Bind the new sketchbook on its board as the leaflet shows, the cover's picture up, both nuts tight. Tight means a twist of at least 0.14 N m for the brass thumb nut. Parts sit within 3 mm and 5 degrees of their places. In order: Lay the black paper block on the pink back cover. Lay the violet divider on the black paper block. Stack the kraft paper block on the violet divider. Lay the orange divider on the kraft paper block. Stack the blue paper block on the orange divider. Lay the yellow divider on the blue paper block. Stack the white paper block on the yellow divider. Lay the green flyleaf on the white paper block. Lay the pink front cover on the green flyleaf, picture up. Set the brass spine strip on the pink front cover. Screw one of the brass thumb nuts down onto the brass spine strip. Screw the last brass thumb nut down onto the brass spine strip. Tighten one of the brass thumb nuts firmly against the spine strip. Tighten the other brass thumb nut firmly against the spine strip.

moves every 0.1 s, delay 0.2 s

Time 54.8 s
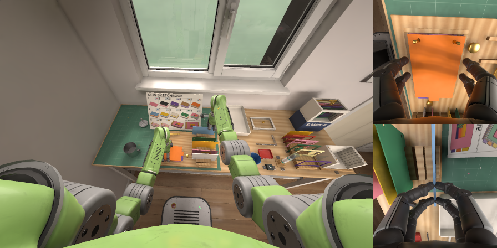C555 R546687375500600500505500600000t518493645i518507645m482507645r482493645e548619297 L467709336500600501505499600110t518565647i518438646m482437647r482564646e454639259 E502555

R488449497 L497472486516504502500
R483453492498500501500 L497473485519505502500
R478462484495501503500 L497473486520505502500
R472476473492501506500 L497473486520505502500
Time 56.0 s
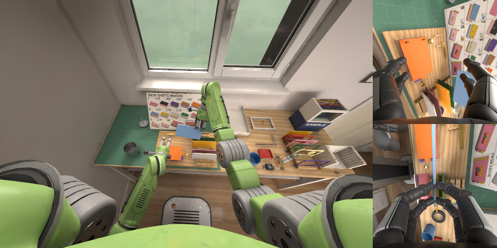C555 R516660355480595475507527596000t518493645i518507645m482507645r482493645e541609296 L470675330499572569524433570115t518565647i518435646m482435647r482565646e437635217 E502555

R474504494492502508500 L520479508520505502500
R481502495494502506500 L518485513517505502500
R489501496496501504500 L514493518513504501500
R495500498 L509501524508502501500
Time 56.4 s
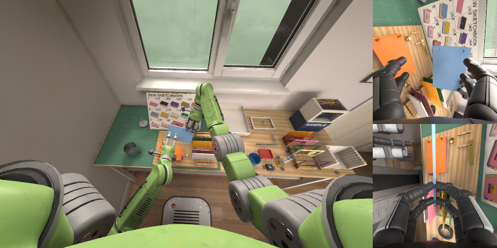C555 R504662352469588463505540591000t518493645i518507645m482507645r482493645e539609300 L478666333502551586531418548115t518565647i518435646m482435647r482565646e431635218 E502555

L505507526
L503507519
L501505509
L500502502
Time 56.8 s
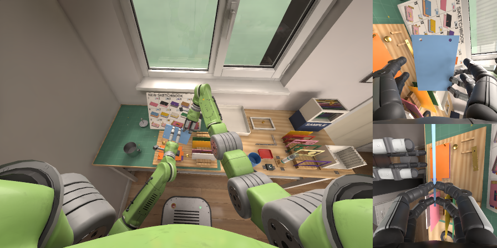C555 R502663352467586461505542590000t518493645i518507645m482507645r482493645e538609301 L481666343504542590533414539115t518565647i518435646m482435647r482565646e436638222 E502555

hold
hold
hold
hold
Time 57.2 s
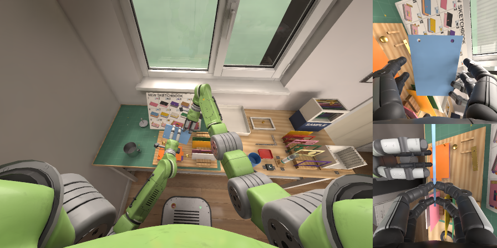C555 R502663352467586461505542590000t518493645i518507645m482507645r482493645e538609301 L481668345504542590533414539115t518565647i518435646m482435647r482565646e438639223 E502555

hold
hold
hold
L500500501
L501501503500501499500
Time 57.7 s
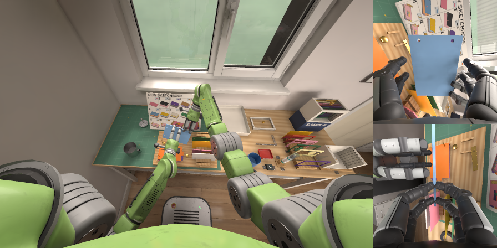C555 R502663352467586461505542590000t518493645i518507645m482507645r482493645e538609301 L481668345504543590533414539115t518565647i518435646m482435647r482565646e438639223 E502555

L501502506
L500503508500500499500t500496500i500504500m500503500r500497500
L500503507t500493500i500506500m500505500r500494500
L501502504t500495500i500506500m500505500
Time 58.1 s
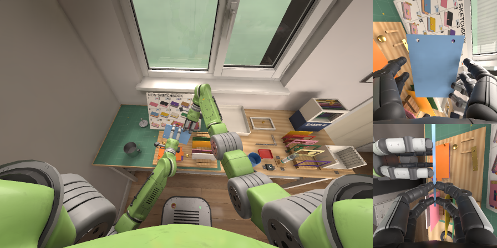C555 R502663352467586461505542590000t518493645i518507645m482507645r482493645e538609301 L482669348505542590532414539113t518564647i518436646m482436647r482564646e439640225 E502555

Li500506500m500505500r500494500
Lt500503500i500501500m500505500r500494500
Rt500527483m500461471r500540470 Lt500499501i500506501m500505501r500494501
Lt500496501i500510502m500509502r500490502
hold
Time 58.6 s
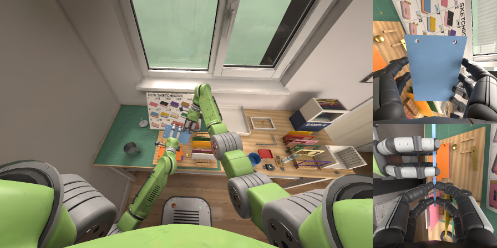C555 R502663352467586462505542591000t518493645i518507645m482507645r482493645e538609301 L482669349505543590532414539104t518561647i518441646m482441646r482559646e440640225 E502555

Lm500508501
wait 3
Rt500514493i500478488m500478488r500523488
Rt500499500i500499500m500499500r500501500
Ri500501500m500501500r500499500
Rt500499500i500501500m500501500
Rt500499499i500501499m500501499r500499499
Rt500498499i500501499m500502499r500498499
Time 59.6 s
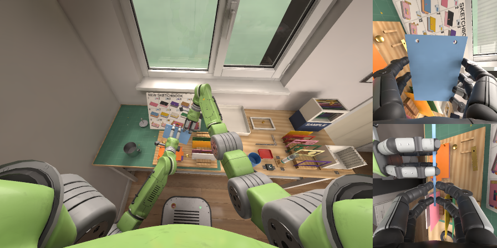C555 R502663352467586461505542590004t518490645i518510646m482509646r482490646e538609301 L482669349505543590532414539102t518560647i518442647m482441647r482559647e440640225 E502555

Rt500498500i500501500
Rt500499500i500501500m500501500r500499500
R502497500t500501500 L499499499
R504494501501500500500 L498499500
R511491501503500498500 L494499502499500500500
R521490499505499496500t500498501i500502501m500502501r500498501 L488499504
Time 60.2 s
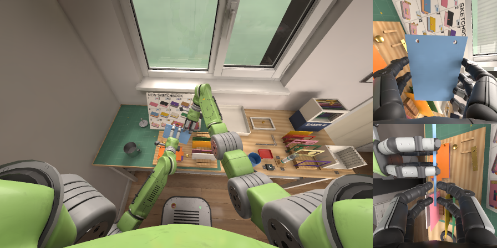C555 R502662353467586462505542591006t518490645i518511645m482511646r482488646e538609301 L481669349505543590532414539102t518560647i518442647m482441647r482559647e440640225 E502555

R532492496509498493500t500497502m500503501 L484501504495499499500
R541498492513498490500i500502501r500498501e511499472 L485506501488497499500e506500501
R546504489514497488500t500498500i500502500 L489510496481495498500
R547508488514497487500t500499500m500501500r500499500 L494515490475494498500
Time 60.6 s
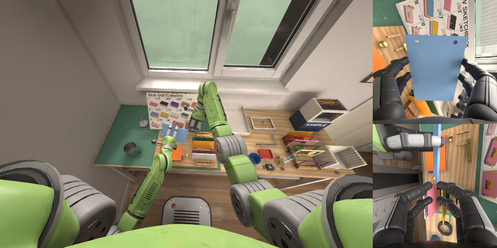C555 R514660352476593472506530595010t518487646i518513646m482513646r482487646e542609293 L476671351504550587530417546102t518560647i518442647m482441647r482559647e443640225 E502555

R546516489514497488500t500499500i500501500 L498518488472493498500
R544525489513498489500 L499520487471493498500
R540533490510498491500 L498520488470493497500
R534537491508499492500 L498521487470493497500
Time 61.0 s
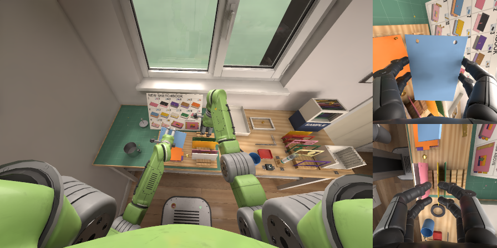C555 R533666349491599491506509599012t518486646i518514646m482514646r482486646e546617279 L473679346500577564523438575102t518560647i518442647m482441647r482559647e448641235 E502555

R524534494506499494500 L498520488470493498500
R513528496 L498521487471493498500
R506519498 L497521488473493498500
R502510499501500499500 L497522490476493498500
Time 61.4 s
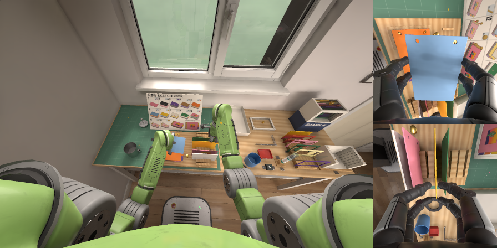C555 R544680346499600499505501600012t518486646i518514646m482514646r482486646e548625270 L473689340499596527513473595102t518560647i518442647m482442647r482559647e453640250 E502555

L498522493482495498500
R499500498 L499522495489497499500
L499519496495499500500
L500513498
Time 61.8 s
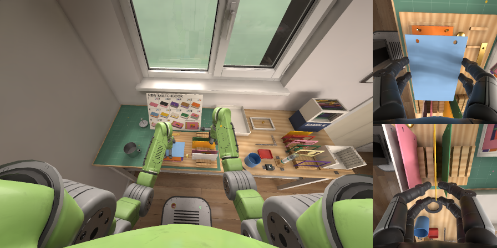C555 R544683346500600500505500600012t518486646i518514646m482514646r482486646e549627269 L472698336500600501506499600102t518560647i518442647m482442647r482559647e455638260 E502555

L500506499
hold
hold
hold
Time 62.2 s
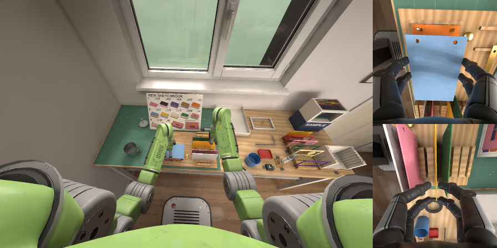C555 R544683346500600500505500600012t518486646i518514646m482514646r482486646e549627269 L472702336500600500505500600102t518560647i518442647m482442647r482559647e455639261 E502555

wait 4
R500503499 L497500499
R500507500 L493500499
R500511500 L489502499
R500513500 L488503499
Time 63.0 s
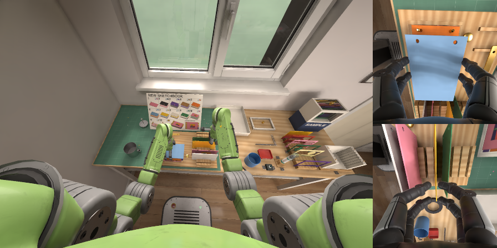C555 R544683346500600500505500600012t518486646i518514646m482514646r482486646e549627269 L471702336500600500505500600102t518560647i518442647m482442647r482559647e455639261 E502555

R500513500 L491505499
R500511500t500502500i500498500m500498500r500502500 L495506499500499500500
R500508499t500504500i500496500m500495500r500505500 L499508499
R500506498t500504500i500496500 L500509499
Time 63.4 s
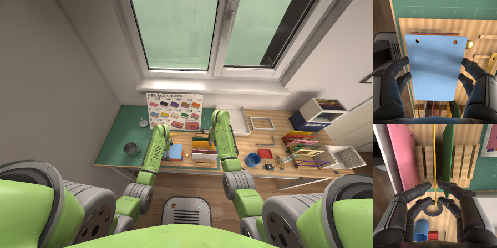C555 R544689347500600500505500600012t518486646i518514646m482514646r482486646e549629270 L467704336500600500505500600102t518560647i518442647m482442647r482559647e454639260 E502555

Rt500504500i500496500m500495500r500505500 L500511499
R500501499t500504500i500496500m500495500r500505500 L500513499i500506501m500505501r500493501
Rt500504500i500495500m500495500r500505500 L500511499t500499500i500502500m500502500r500498500
Rt500504500i500495500m500499500r500502500 L500506500t500501500i500499500m500499500r500501500
